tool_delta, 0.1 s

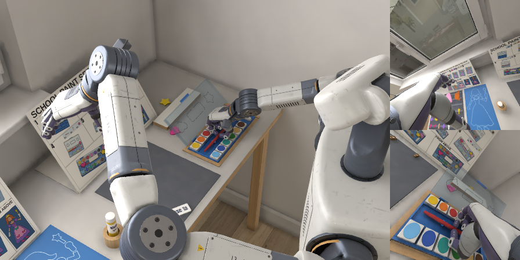R 68 1303 1329, 0 100 0, -79 0 61, 0, tips 17 34 106, 19 54 108, 6 45 64, -10 42 57, -22 41 52. L -251 792 827, 0 100 0, 98 0 -21, 96, tips 15 12 123, 21 -106 124, 4 -106 125, -13 -107 122, -28 -104 102. Base. Camera 1310, -1 69 72, 100 1 0

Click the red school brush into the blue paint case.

R500500501500500500509t500493501i499510500m500500502r500500502l500499501 L501500500 B500500500
